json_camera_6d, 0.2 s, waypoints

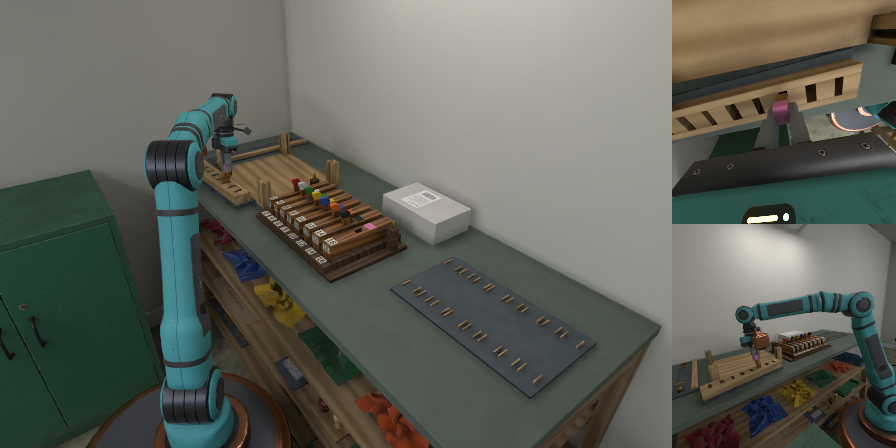R -402 -205 1613, -5 92 40, 62 34 -71, 16. Base. Camera 1610, -1 -86 -51
{"arm": {"position": [-0.402, -0.205, 1.613], "rotation": [0.783, -0.215, 0.583, 0.620, 0.340, -0.707], "gripper": 0.016}, "base": [0.000, 0.000, 0.000]}

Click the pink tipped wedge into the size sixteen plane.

{"arm": {"position": [-0.394, -0.203, 1.601], "rotation": [0.766, -0.225, 0.602, 0.615, 0.530, -0.584], "gripper": 0.000}, "base": [0.000, 0.000, 0.000]}
